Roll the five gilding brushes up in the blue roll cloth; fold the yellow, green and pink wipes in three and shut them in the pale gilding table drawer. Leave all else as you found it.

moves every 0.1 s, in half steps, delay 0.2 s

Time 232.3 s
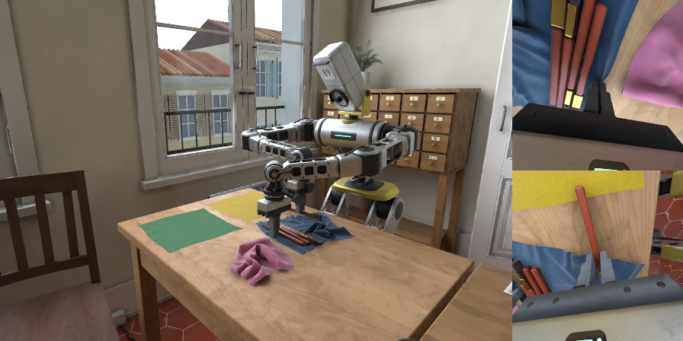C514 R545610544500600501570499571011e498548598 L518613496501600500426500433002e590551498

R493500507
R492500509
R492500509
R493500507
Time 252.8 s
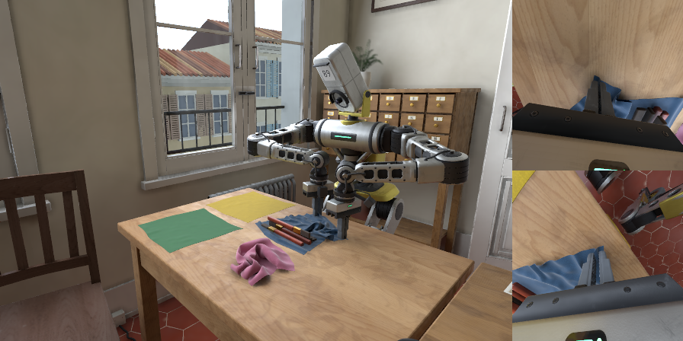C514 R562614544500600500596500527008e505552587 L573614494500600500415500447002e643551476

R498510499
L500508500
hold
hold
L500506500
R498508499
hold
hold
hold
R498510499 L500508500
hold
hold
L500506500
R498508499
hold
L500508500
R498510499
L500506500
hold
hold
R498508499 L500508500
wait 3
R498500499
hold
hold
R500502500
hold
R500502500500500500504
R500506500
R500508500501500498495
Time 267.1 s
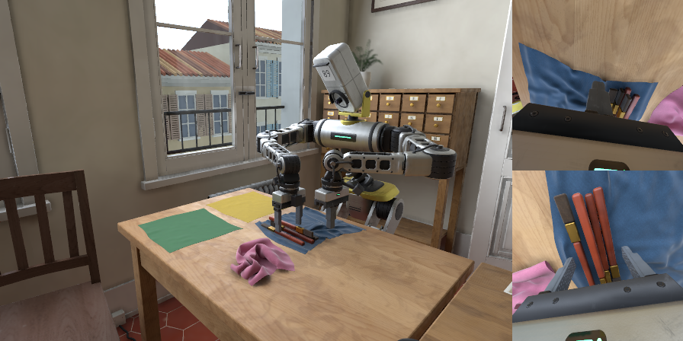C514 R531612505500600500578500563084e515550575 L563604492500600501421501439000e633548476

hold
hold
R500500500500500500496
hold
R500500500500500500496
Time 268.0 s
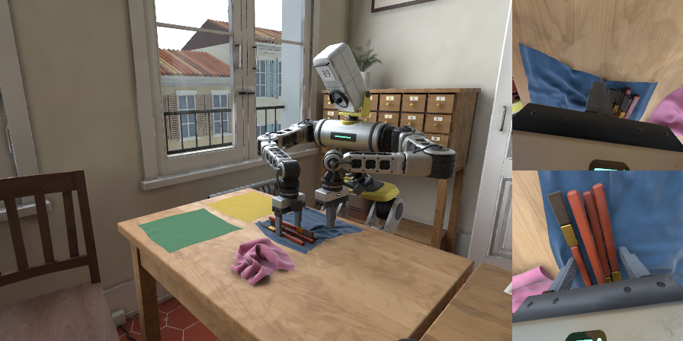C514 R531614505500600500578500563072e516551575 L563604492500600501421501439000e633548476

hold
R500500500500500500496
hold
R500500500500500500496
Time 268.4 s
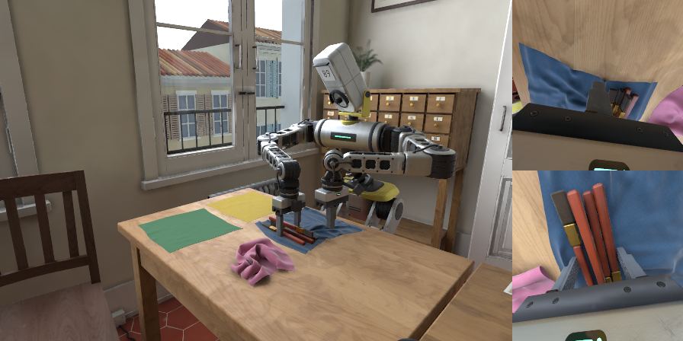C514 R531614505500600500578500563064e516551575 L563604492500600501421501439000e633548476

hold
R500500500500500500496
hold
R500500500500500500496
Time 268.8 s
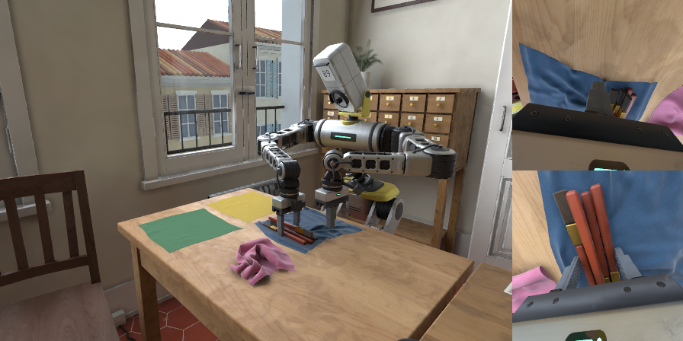C514 R531614505500600500578500563058e516551575 L563604492500600501421501439000e633548476

hold
hold
hold
hold
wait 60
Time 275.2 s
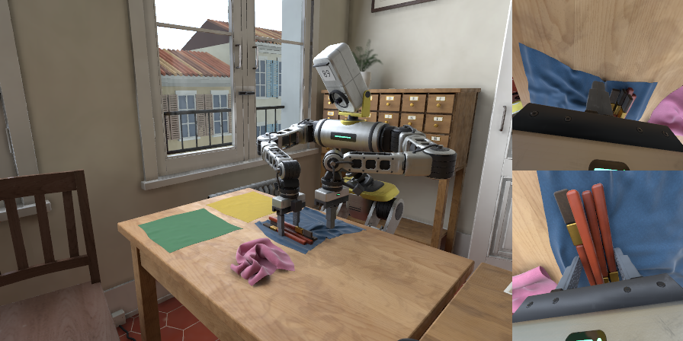C514 R531614505500600500578500563058e516551575 L563604492500600501421501439000e633548476

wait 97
L500502500
R500496500 L499508502
R500492500 L498516503
R500490500 L498524506
R500488500 L498528506
R500488500 L497530505
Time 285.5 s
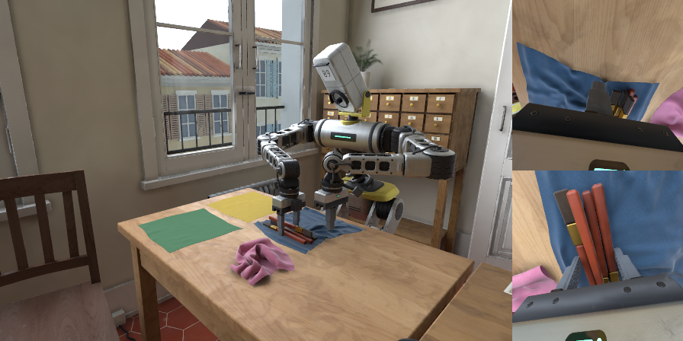C514 R531613505500600500578500563058e515550575 L563606493500600501421501439000e633549476

R500488500 L498530503
R500490500 L499524502
L500516500
L500508500
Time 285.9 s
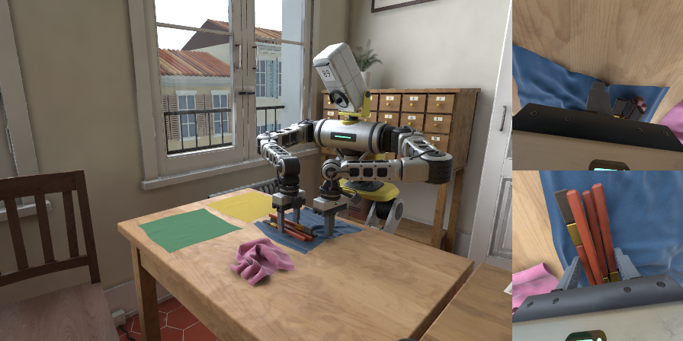C514 R531610505500600500578500563058e515549575 L562613494500600501421501439000e632552476

R500498500
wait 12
L501504498
L505504493
L507504490
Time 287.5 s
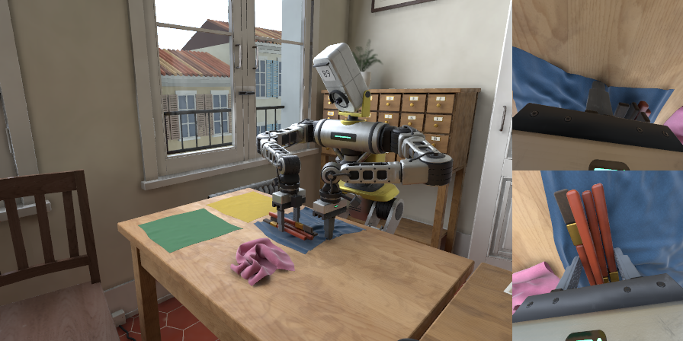C514 R531610505500600500578500563058e515549575 L562614494500600501421500439000e632552477

L510504490
L511504488
L511504488
L509504487
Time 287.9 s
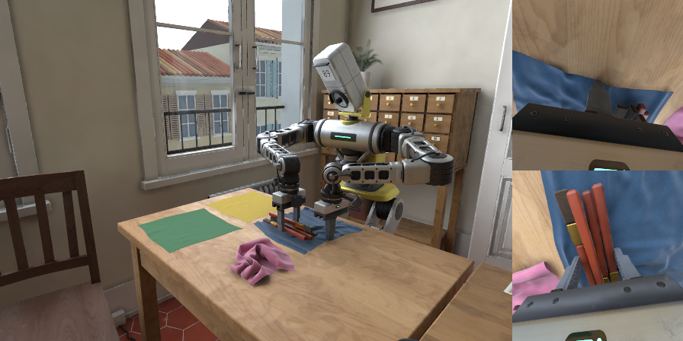C514 R531610505500600500578500563058e515549575 L563614492500600501421500439000e634552476

L509504487
L511504488
L510504490
hold
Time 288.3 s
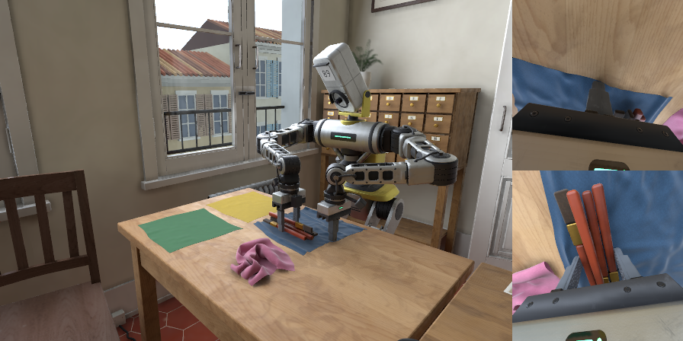C514 R531610505500600500578500563058e515549575 L565614490500600501421500439000e636552476

L502504497
hold
hold
hold
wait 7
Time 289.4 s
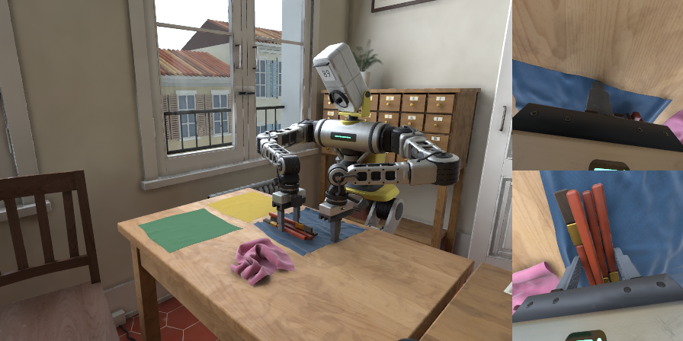C514 R531610505500600500578500563058e515549575 L566614489500600501421500439000e637552476

hold
hold
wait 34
R505500503500502500500 L504498498
R510500507500504500500 L505492496
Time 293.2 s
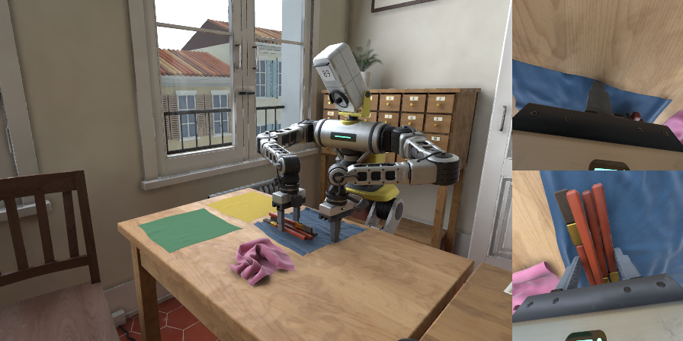C514 R531610505500600500578500563058e515549575 L566614489500600501421500439000e637552476

R515500510500506500500 L503482495
R515500513500508500500e493494507 L500476493
R517500514500508500500e493494507 L494480491498504499500
R518500512500508500500e495496504 L488486489498506499500
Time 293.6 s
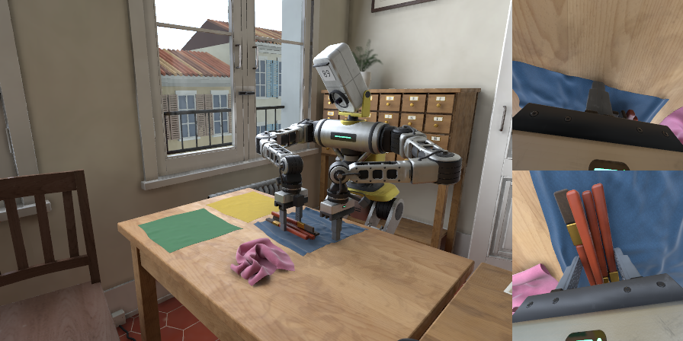C514 R534610507500600500581500559058e514548576 L567611487500600501421501439000e638551476

R518502512502508501500 L481490489500506500500
R517502514500506500500 L478492490500506500500
R514506512 L478492490499506502500
R509512508 L478492490499506502500
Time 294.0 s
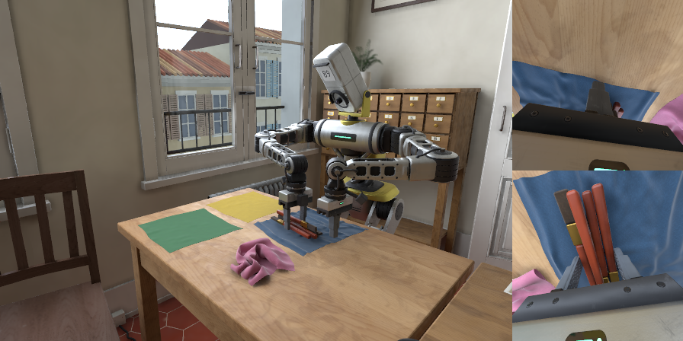C514 R538610510500600500584501554058e513548577 L563608485501600500418501443000e634550476

R505514503 L482494490500504500500
R502512501 L487496494
L494498498500502500500
hold
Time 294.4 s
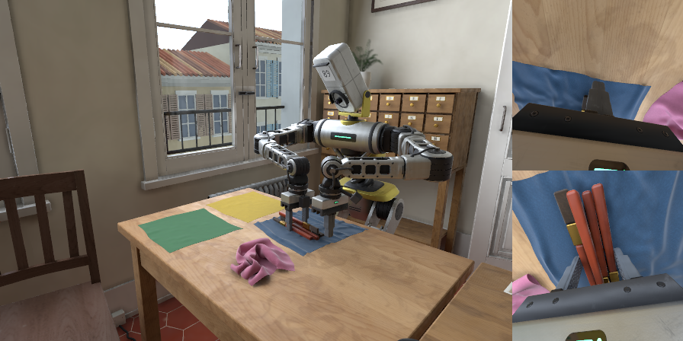C514 R539613511500600500584500554058e512550578 L559607483500600500416500445000e631549476

hold
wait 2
R500500500500500500510
R500500500500500500504
hold
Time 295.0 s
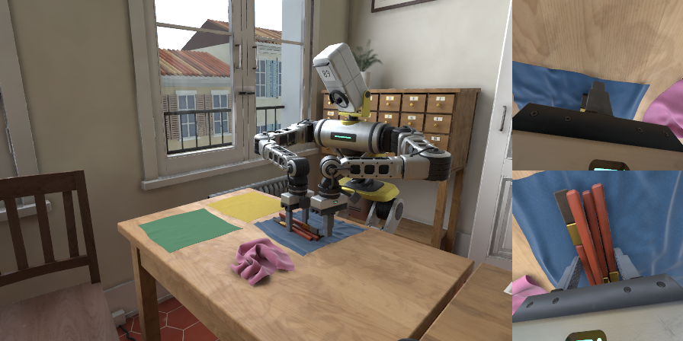C514 R539613511500600500584500554058e512550578 L559607483500600500416500446000e630549476

hold
R500500500500500500508
hold
hold
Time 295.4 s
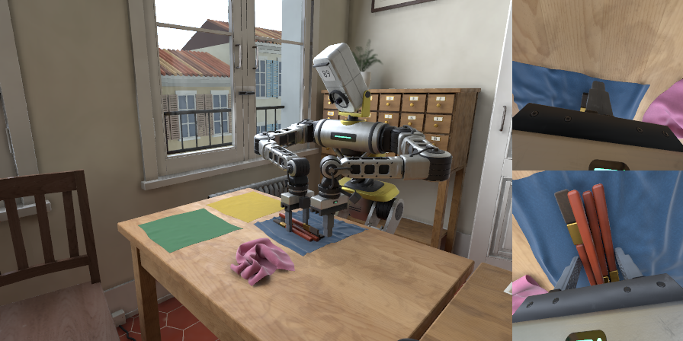C514 R539613511500600500584500554064e512550578 L559607483500600500416500446000e630549476

hold
R500498500500500500504
R500488500
R500474500
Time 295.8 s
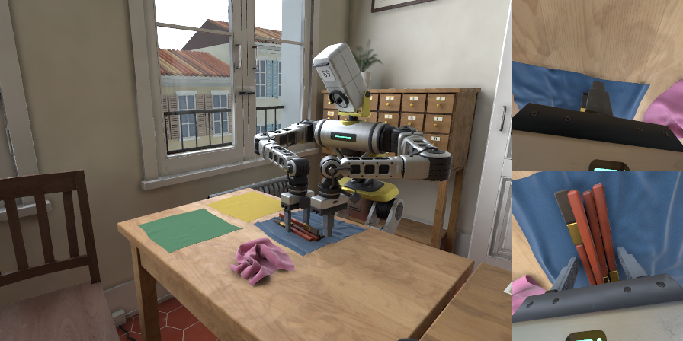C514 R539613511500600500584500554074e512550578 L559607483500600500416500446000e630549476

R500452500
R500440500
R500458500
R500486500
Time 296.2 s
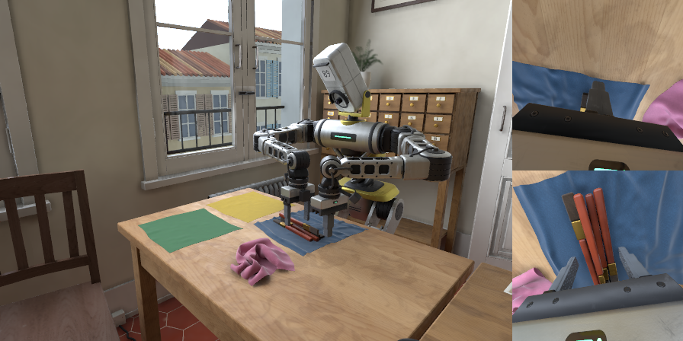C514 R539604511500600499584500554074e512545578 L559607483500600500416500446000e630549476

hold
hold
R486500517502500501486 L495500497
R472498534502500501460 L489502495
R456494550e459490549 L483504493
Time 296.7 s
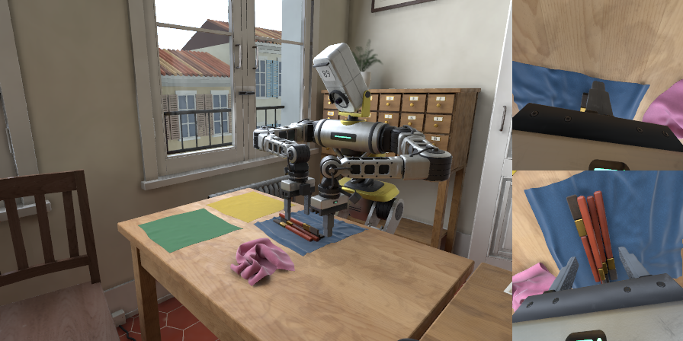C514 R539602512500600500584500554071e511544579 L559607483500600500416500446000e630549476

R448494561498500499477e451488564 L480506494
R444502568 L485508494
R446514565501500498490 L489512498
R457532553 L493518500
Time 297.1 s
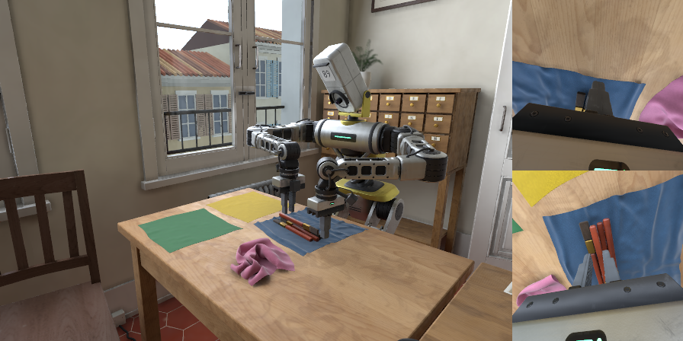C514 R528601523500600499584501554010e501543593 L555608482500600500416500446000e627550477

R470544537 L496522499
R485546521 L497518501
R494540508 L499512502
R499524502
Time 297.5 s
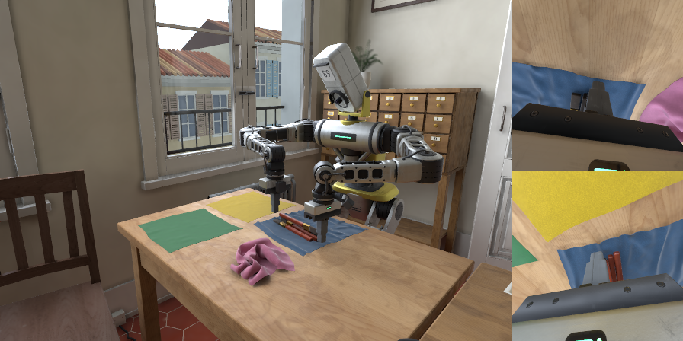C514 R520608534500600500584500554000e496547602 L554612481501600500416500446000e625552478

L500504500
hold
R500500500 L500500500
hold
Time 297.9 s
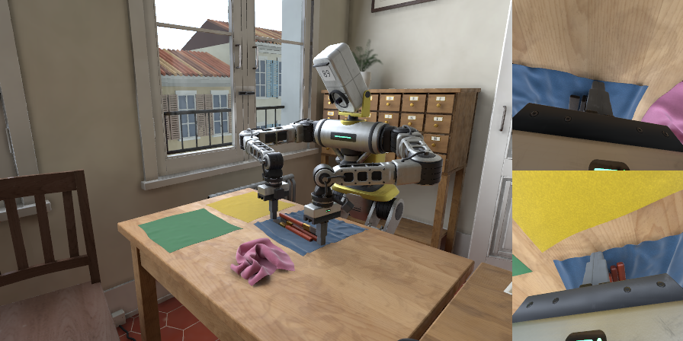C514 R519613534500600500584500554000e497549602 L554613481500600500416500446000e625552478

hold
hold
L502498501
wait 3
R503500495 L497500505
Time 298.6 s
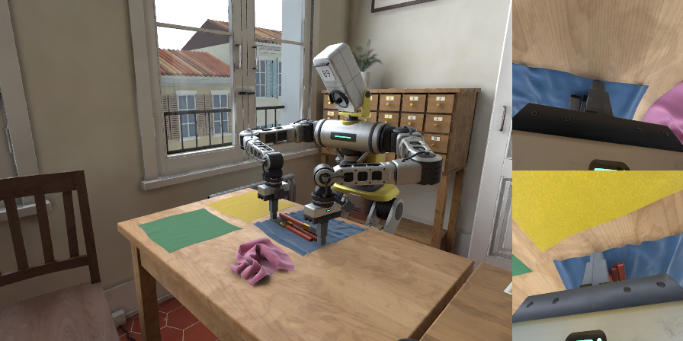C514 R519613534500600500584500554000e497549602 L554613482500600500416500446000e625552478

R507500490 L493500510
R508500488 L492500512
R508500488 L493500510
R506500492 L495500507502498501500
R503500495 L498500503
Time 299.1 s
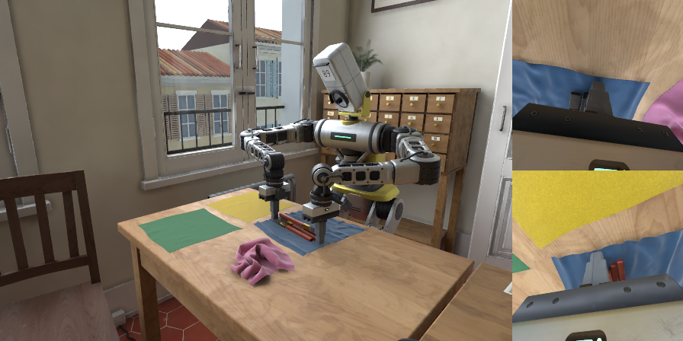C514 R521613532500600500584500554000e498549600 L552613484500600500416500446000e624552478

L499500502500500500500
hold
hold
hold
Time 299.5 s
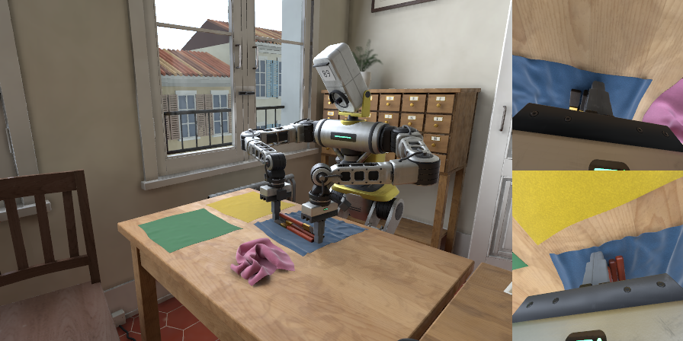C514 R521613531500600500584500554000e498549599 L552613484500600500416500445000e624553478

R483478500500500500510 L491478484500500500510
R463458497500500500522 L483458469500500500521
R453460484e499474497 L466460465
R446474473500500500509e506482485 L452474464500500500510
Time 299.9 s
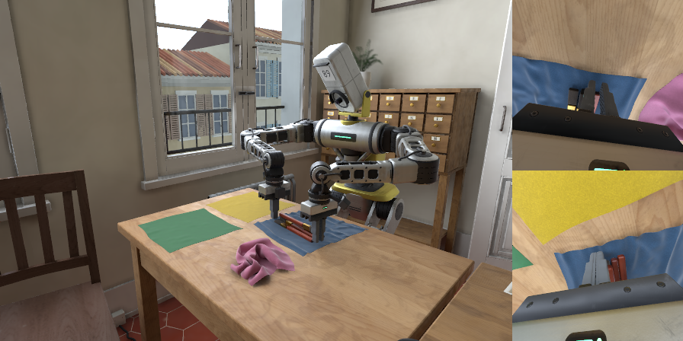C514 R518608531500600500584500554022e497547600 L550608481500600500416500445021e622551478

R442486465e511490474 L442486465
R445494467 L442494468
R466498479 L463500480
R488500492 L488500492
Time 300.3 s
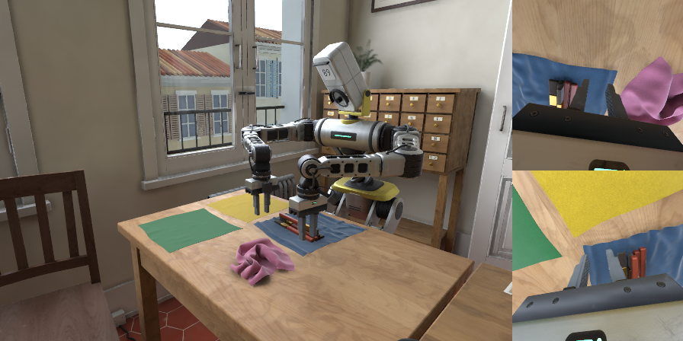C514 R505604524500600500584499554031e499544596 L539604473500600501416501445031e610548483

hold
hold
hold
hold
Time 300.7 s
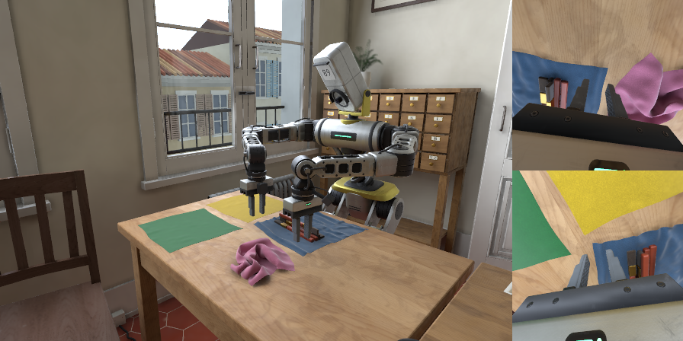C514 R504604523500600500584500554031e500545595 L537604472500600500416500445031e608548484

hold
L498502499
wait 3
R535502524500500500476 L528502519500500500497
R568510546500500500469 L556506539500500500493
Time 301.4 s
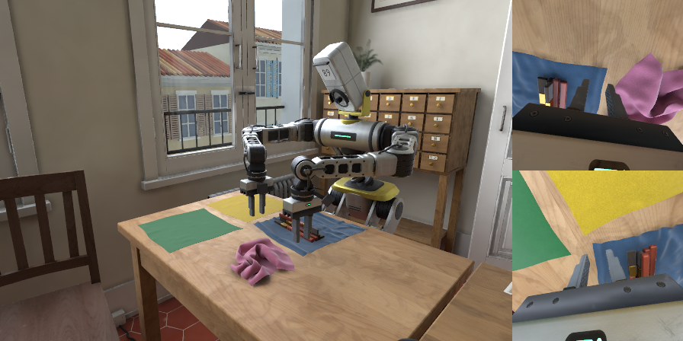C514 R504604523500600500584500554031e500545595 L537604472500600500416500445031e608548484

R564534544 L567506544e571500471
R544554528e495524514 L559506541
R523540513e499514504 L536504525
R509512504e500500500
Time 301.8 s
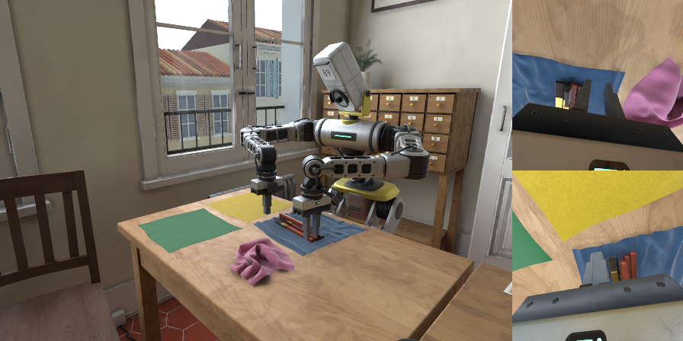C514 R515610531500600500584500554000e497548601 L548606480500600500416500445024e622549478

Re500500500 L502502501
R500500500 L500500500
hold
hold
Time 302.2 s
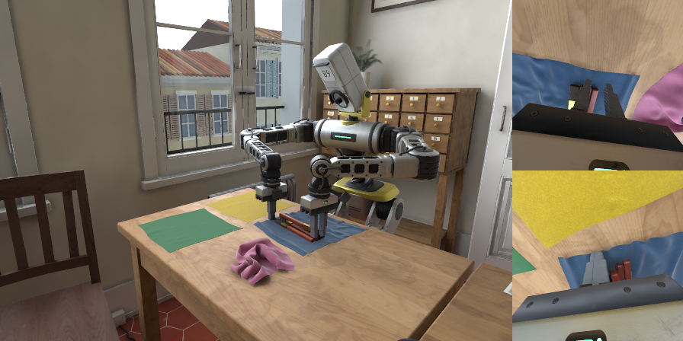C514 R518613532500600500584500554000e497548601 L551606482500600500416500445024e623548478

R504500491
R510500482
R514500480
R512500482
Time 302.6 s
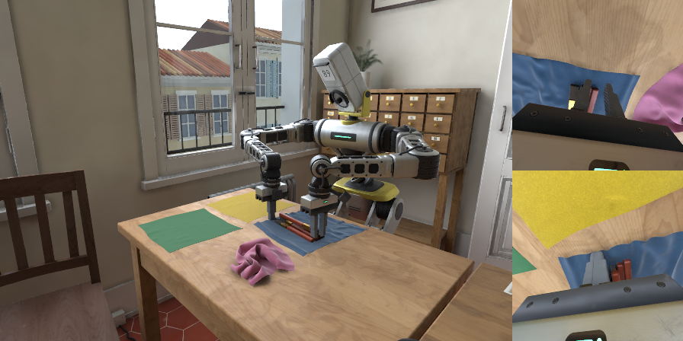C514 R518613531500600500584500554000e498549599 L551606482500600500416500445024e623549478

R512500482
R512500482
R510500482
R507500486
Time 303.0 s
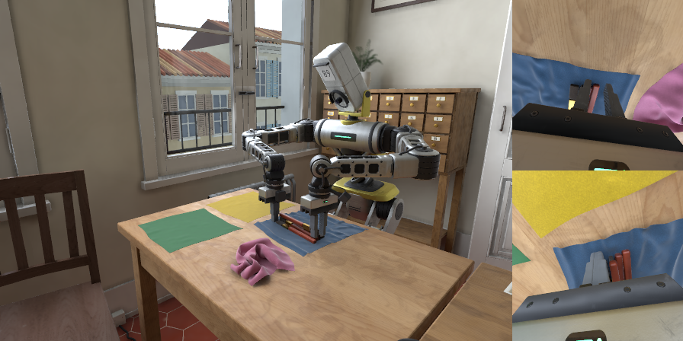C514 R521613526500600500584500554000e500549595 L551606482500600500416500445024e623549478

R507500490
R505500493
R502500497
hold
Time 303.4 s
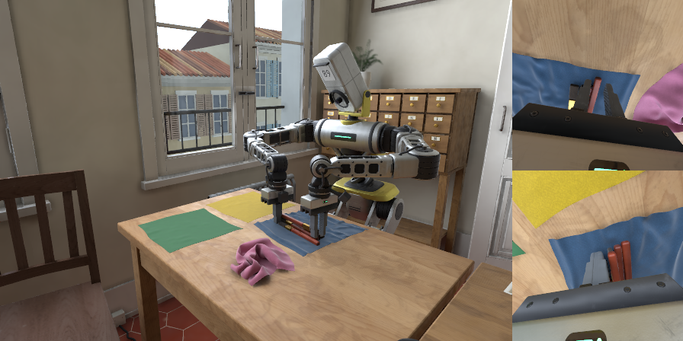C514 R523613524500600500584500554000e501549592 L551606482500600500416500445024e623549478

hold
R486496527 L500514500
R478494553 L500528500
R500492556 L499532502
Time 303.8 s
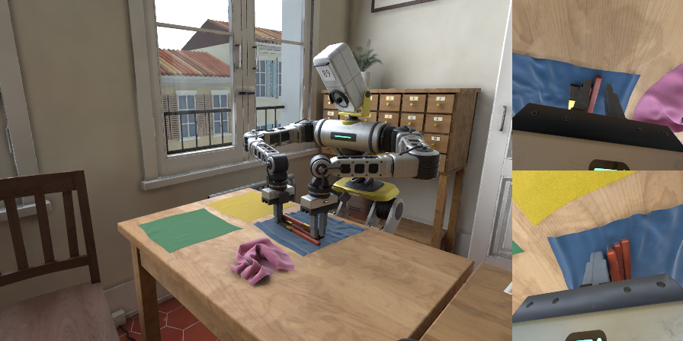C514 R522612526500600500584500554000e500549594 L551607482500600500416500445024e623549478

R529494546e486492531 L500530500
R527496528e494488513 L500520500
Re499494502
hold
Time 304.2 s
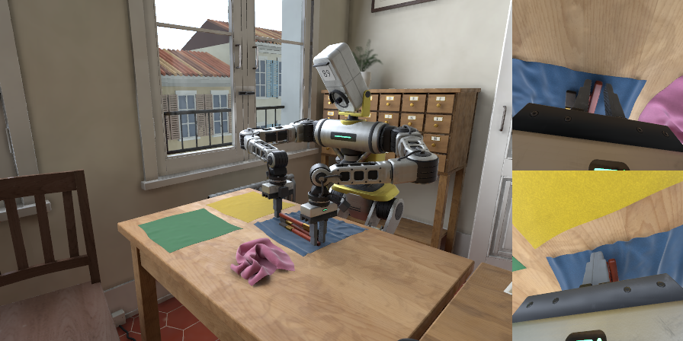C514 R524611536500600499584500554000e497548602 L551613482500600500416500445024e623552478

hold
L500500500500500500488
hold
hold
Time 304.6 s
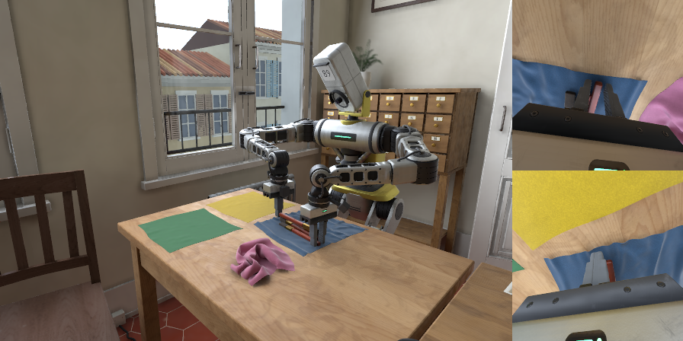C514 R524611536500600500584500554000e497547602 L551613482500600500416500445020e623552478

hold
L500500500500500500493
L500500500500500500493
L500500500500500500493
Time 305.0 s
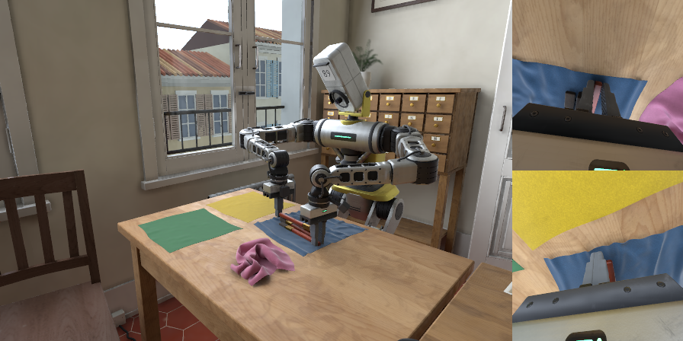C514 R524611536500600500584500554000e497547602 L551613482500600500416500445014e623552478

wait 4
L498488499
L498476499
L498464499
L500458500
L507460505
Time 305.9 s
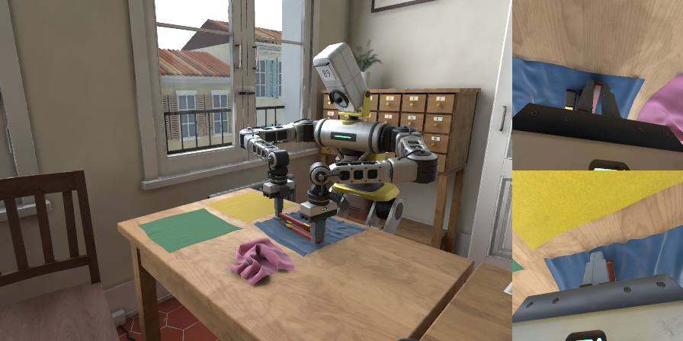C514 R524611536500600500584500554000e497547602 L551610482500600500416500445014e623550478

L513466509
L526480515
L534496521
L532510520
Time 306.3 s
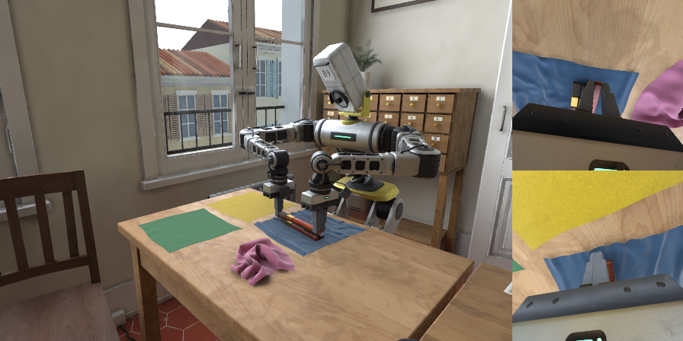C514 R524611536500600500584500554000e497547602 L553601483500600500416500445014e626547477

L524518514
L513520509
L503518502
L500512500
